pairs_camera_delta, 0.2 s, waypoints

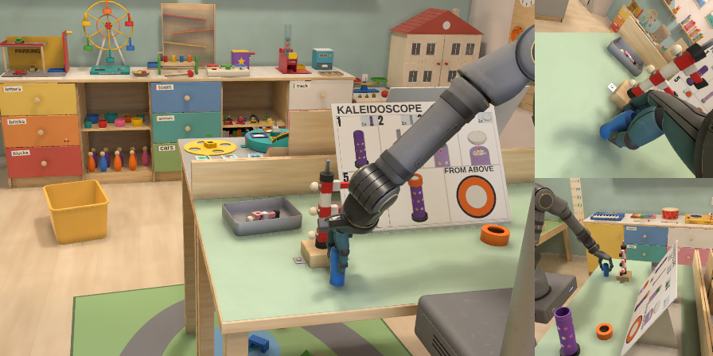R 131 158 1067, -3 94 33, -18 -33 93, 23, tips 13 21 104, 18 56 105, 3 56 105. Base. Camera 547, 3 -94 -34

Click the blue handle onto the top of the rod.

position x=+1 y=-38 z=-7 grip=-15 thumb thumb_x=+1 thumb_y=+15 thumb_z=-4 index index_x=-1 index_y=-11 index_z=-3 middle middle_x=+0 middle_y=-3 middle_z=-1 | base forward=+0 left=+0 turn_left=+0.0
